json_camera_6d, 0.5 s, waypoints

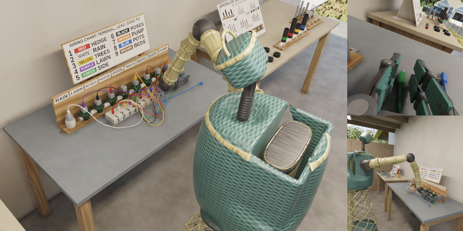R 72 -247 2316, 51 -26 82, 83 39 -40, 27. Base. Camera 1355, 5 -76 -65
{"arm": {"position": [0.072, -0.247, 2.316], "rotation": [0.217, -0.883, -0.417, 0.830, 0.391, -0.397], "gripper": 0.027}, "base": [0.000, 0.000, 0.000]}

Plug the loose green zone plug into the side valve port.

{"arm": {"position": [0.071, -0.245, 2.319], "rotation": [0.220, -0.881, -0.418, 0.829, 0.395, -0.396], "gripper": 0.000}, "base": [0.000, 0.000, 0.000]}
